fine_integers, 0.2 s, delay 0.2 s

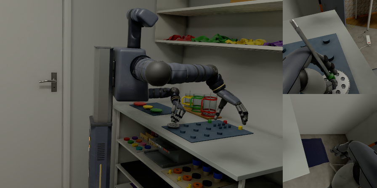R 399 -440 240, 0 0 -100, 87 -50 0, 96, tips 15 -12 123, 21 106 124, 4 106 125, -13 107 122, -28 104 102. L 373 186 59, -38 -28 -88, -41 91 -12, 8, tips 15 -35 124, 24 -56 125, 6 -60 125, -10 -43 56, -22 -42 51. Base. Camera -263 -1557 565, 23 96 -19, 97 -22 5
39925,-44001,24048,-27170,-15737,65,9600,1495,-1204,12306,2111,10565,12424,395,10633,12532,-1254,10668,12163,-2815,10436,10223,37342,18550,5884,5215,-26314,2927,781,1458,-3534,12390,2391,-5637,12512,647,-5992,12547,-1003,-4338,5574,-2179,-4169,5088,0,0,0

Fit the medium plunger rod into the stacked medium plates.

39922,-44023,24037,-27168,-15738,62,9600,1492,-1200,12307,2112,10562,12425,393,10631,12533,-1256,10666,12164,-2816,10434,10224,37287,18570,5908,5206,-26319,2940,0,1256,-4427,12090,2346,-5470,12460,631,-5156,12207,-1015,-4366,5552,-2125,-4130,5080,0,6,-1
